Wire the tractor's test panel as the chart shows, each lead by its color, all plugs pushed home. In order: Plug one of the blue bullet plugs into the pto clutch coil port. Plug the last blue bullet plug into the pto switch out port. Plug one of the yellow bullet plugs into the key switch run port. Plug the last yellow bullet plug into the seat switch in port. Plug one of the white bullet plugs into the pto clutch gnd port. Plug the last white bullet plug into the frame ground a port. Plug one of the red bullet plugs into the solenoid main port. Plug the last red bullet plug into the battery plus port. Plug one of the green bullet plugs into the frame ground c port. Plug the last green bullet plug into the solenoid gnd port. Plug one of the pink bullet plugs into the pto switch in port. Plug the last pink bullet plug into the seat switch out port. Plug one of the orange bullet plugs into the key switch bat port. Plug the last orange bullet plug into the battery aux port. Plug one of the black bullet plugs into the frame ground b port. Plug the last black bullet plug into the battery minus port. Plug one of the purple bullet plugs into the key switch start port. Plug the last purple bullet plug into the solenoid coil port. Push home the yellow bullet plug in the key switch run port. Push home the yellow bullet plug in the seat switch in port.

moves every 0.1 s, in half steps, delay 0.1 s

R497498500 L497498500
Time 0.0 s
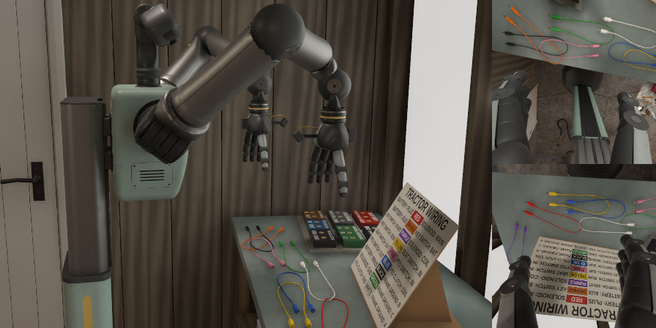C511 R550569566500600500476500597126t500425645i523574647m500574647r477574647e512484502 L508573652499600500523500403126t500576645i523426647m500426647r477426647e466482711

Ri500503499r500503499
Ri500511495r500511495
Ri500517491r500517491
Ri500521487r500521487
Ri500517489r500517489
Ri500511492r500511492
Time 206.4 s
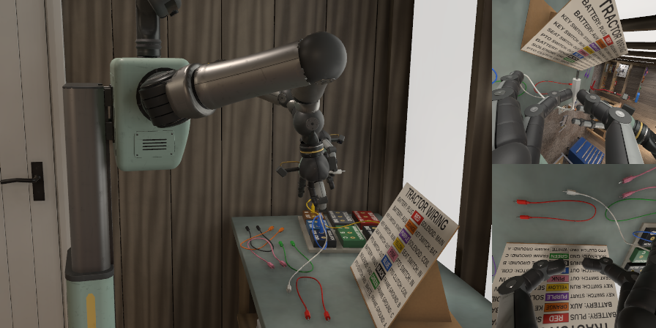C511 R543593587511599507470496595022t500479629i523603629m500519631r477603629e534497513 L562577638529564429517423438004t500513644i523422645m500491646r477411640e477509729

R450530488491436508500
R452534487491436508500e506512505
R455538488494436509500e506512508
R459542490494436509500e510530508
R463550492497436509500
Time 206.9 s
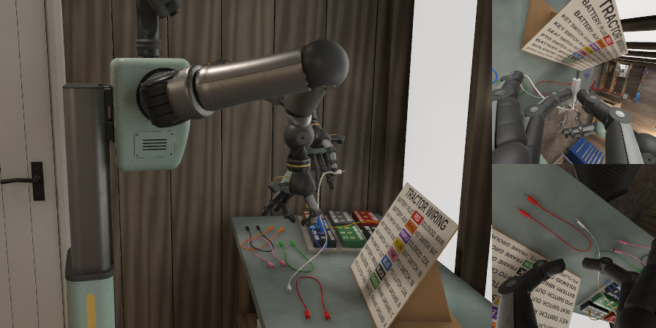C511 R532603584501600504424498565022t500479629i523603629m500519631r477603629e536502514 L562577638529564429517423438004t500513644i523422645m500491646r477411640e477509729

R474560494499438508500
R481566494500440510500
R489574498500444510500
R496578498501448509500
R497566500502466503500e509536520 Lt500475486m500539472
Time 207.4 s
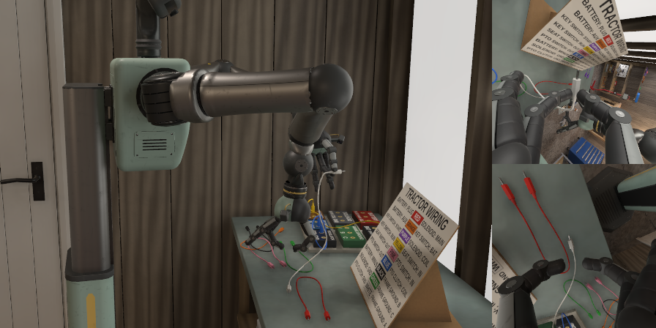C511 R528624583489599501402489514022t500479629i523603629m500519631r477603629e539514519 L563577639529564429517423438004t500513644i523422645m500491646r477411640e477509729

R497550500501484502500e508526514
R497526500e504516509
Re502502503
hold
hold
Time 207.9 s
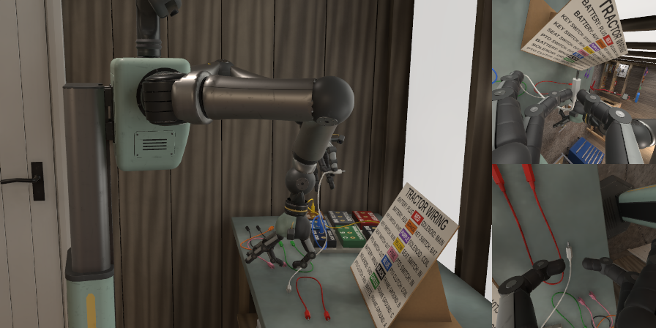C511 R528629583488599501401488510022t500479629i523603629m500519631r477603629e540517521 L562577638529564429517423438004t500513644i523422645m500491646r477411640e477509729

hold
hold
R500498500 L500498500
hold
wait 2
R501514504
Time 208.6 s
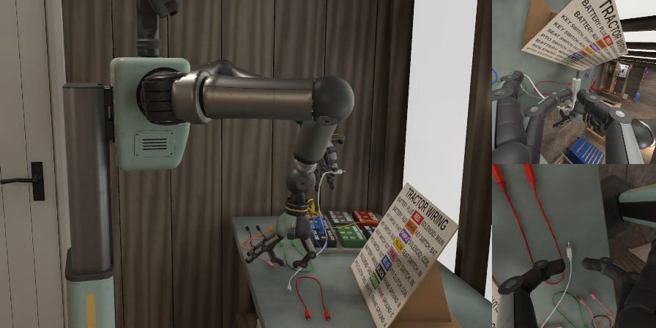C511 R528629583488599501401488510022t500479629i523603629m500519631r477603629e540517521 L563577639529564429517423438004t500513644i523422645m500491646r477411640e477509728

R501530509
R500544514
R501554516502500499500
R502560513
R499558508
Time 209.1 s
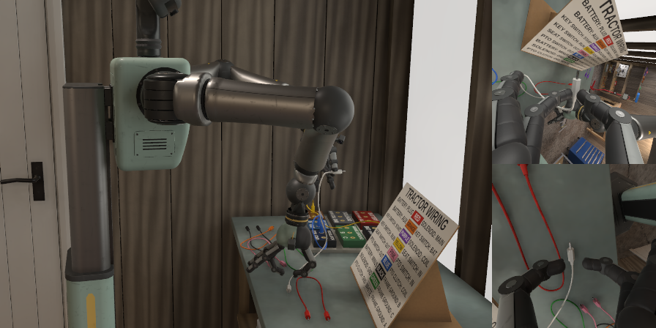C511 R529642587489599501401488510022t500479629i523603629m500519631r477603629e541526527 L563577639529564429517423438004t500513644i523422645m500491646r477411640e477509728

R498544504
R498528501
R497512500
R494506499500500500500
hold
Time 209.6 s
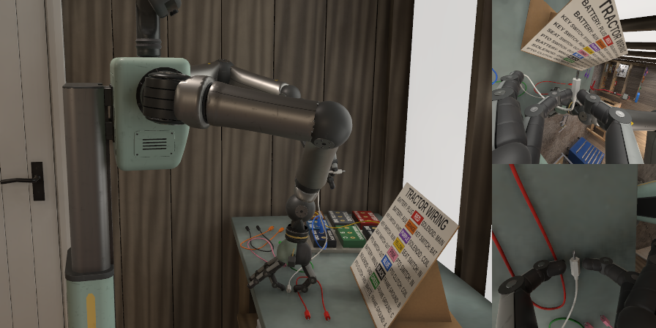C511 R529648587490599502401490510020t500480627i523603629m500519631r477603629e541530529 L563577638529564429517423438004t500513644i523422645m500491646r477411640e477509728

Rt500498503
Rt500499503m500498500
Rt500503502m500495500
Rm500495500
Rt500498502m500495500
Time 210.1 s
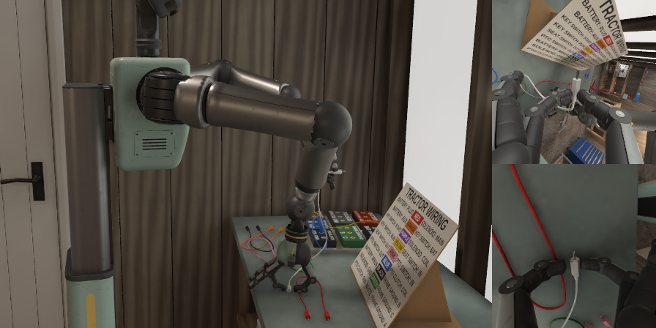C511 R530648587490599501401490510016t500482627i523603629m500515631r477603629e541530529 L563577639529564429517423438004t500513644i523422645m500491646r477411640e477509728

Rm500495500
Rt500500501i500499501m500498499r500499501
Rt500503500i500495504m500495497r500495504
Rt500502502i500500501m500498500r500500501
Rt500500501m500498499
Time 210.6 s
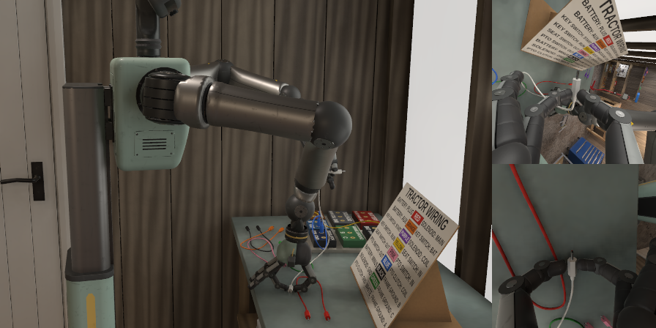C511 R530648587490599501401490510010t500482627i523600631m500510629r477600631e541530529 L563577639529564429517423438004t500513644i523422645m500491646r477411640e477509728

Rt500499502i500503498m500501501
Rt500501501i500501499m500499499
Rt500503500i500497503m500496498r500497503
Rt500505499i500494505m500493496r500494505
Rt500501502i500501499m500501501r500501499
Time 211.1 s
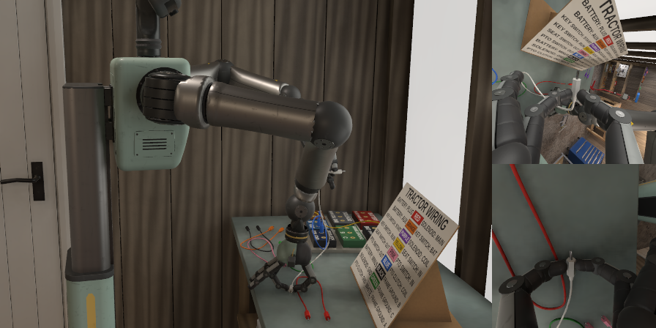C511 R530648588490599501401490510007t500483627i523600631m500508629r477600632e541530529 L563577639529564429517423438004t500513644i523422645m500491646r477411640e477509728

Rt500502501i500500499m500498500r500501499
Rt500503501i500497502m500497499r500498502
R494500499i500494505r500494505
R494474499i500496503
R494442499501498502500t500503500i500495504m500496499 L497496500
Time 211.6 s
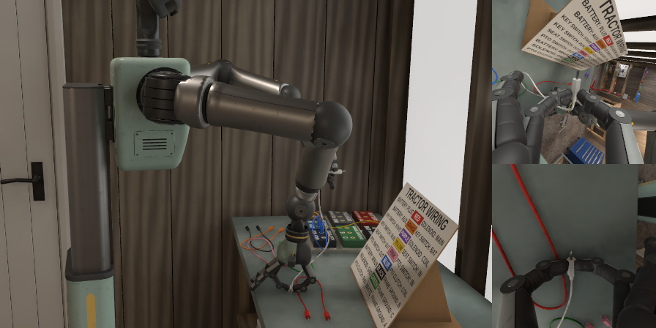C511 R529646587489599501401489510006t500484628i523596635m500508629r477596635e541529528 L563577639529564429517423438004t500513644i523422645m500491646r477411640e477509729

R499410498510490500500t500504499i500493504m500495498r500496503
R503392493518482502500i500493504m500494498r500495503 L496494498
R511390485526474502500t500505498i500493504m500493496r500494504
R521398478532468500500i500495503m500492496r500494504 L498494497
R529406475535466498500t500506498i500495503r500493504
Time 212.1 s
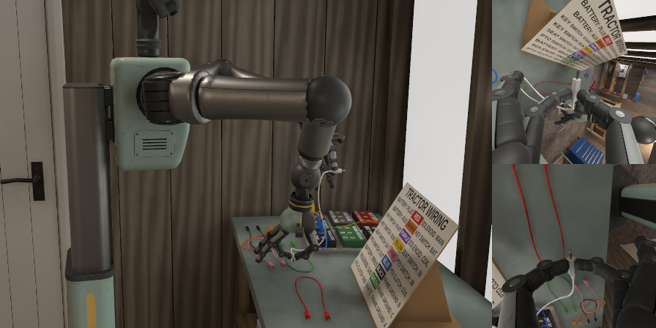C511 R532619585488598518401489489005t500485628i523587640m500508630r477589640e534514507 L563576639529564429517423438004t500513644i523422645m500491646r477411640e477508729

R534412472535466498500t500505498i500495503 L499496498
R539416468535466495500i500495503m500493496r500495502 L498496501
R540420467536466489500t500504498i500495503r500495502 L498494501
R542420466537466486500m500494497r500496502
R544420465535468488500t500503499i500499500m500495497r500499501 L496496501
